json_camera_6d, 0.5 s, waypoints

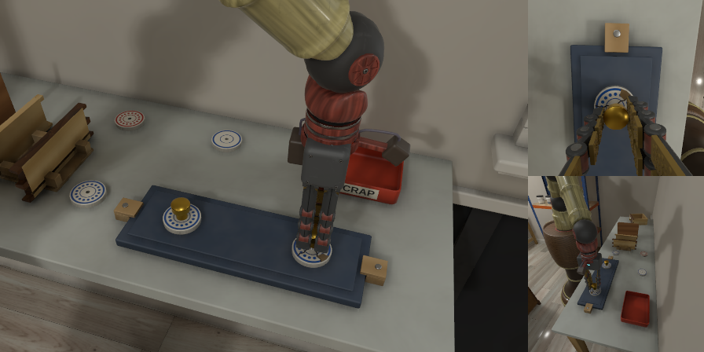R 74 76 677, -3 74 68, -21 66 -72, 27. Camera 585, 3 -74 -68
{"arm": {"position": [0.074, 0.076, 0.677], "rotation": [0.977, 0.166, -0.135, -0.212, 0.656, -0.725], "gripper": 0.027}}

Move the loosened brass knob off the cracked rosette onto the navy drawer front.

{"arm": {"position": [0.073, 0.077, 0.680], "rotation": [0.994, -0.041, 0.097, 0.099, 0.674, -0.732], "gripper": 0.000}}
